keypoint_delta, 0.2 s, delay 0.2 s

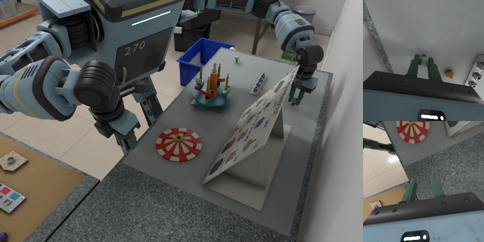R -138 516 508, 14 97 22, 80 2 -60, 36. L 473 710 931, 1 100 1, -72 0 69, 23. Base. Camera 1549, 0 66 75, 100 0 0

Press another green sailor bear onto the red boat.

R500500500 L496415500515500482487499518 B500500500
